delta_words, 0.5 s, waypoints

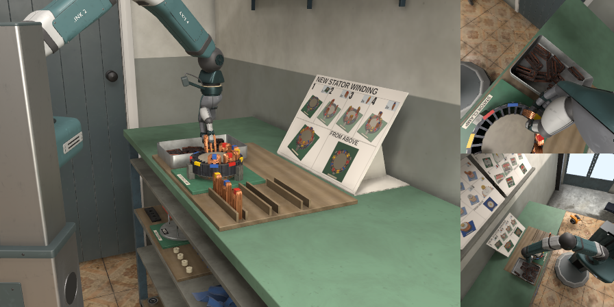R -62 356 1302, 16 80 -58, -21 60 77, 13, tips 15 32 124, 24 58 125, 7 61 125. Base. Camera 462, 0 29 96, 100 1 0

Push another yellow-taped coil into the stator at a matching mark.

R down 2 near 2 tipaway 0 open 12t500495500i500509500m499507500 B500500500
